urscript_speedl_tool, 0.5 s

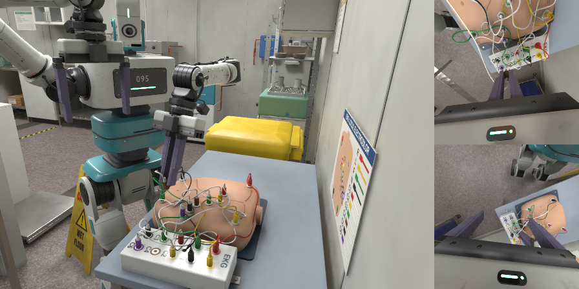R -282 165 663, 0 100 0, 74 0 68, 128. L -113 323 627, -17 95 -28, 87 1 -49, 14. Base. Camera 538, 1 34 94, 100 -3 0

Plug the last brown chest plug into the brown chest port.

speedl(in_tool([0.000, 0.000, 0.000, 0.00, 0.00, 0.00]), a=5) # right
rq_move(0) # right
speedl(in_tool([-0.126, 0.038, 0.156, 0.03, -0.33, 0.05]), a=5) # left
rq_move(255) # left
set_base([0.000, 0.000, 0.000])
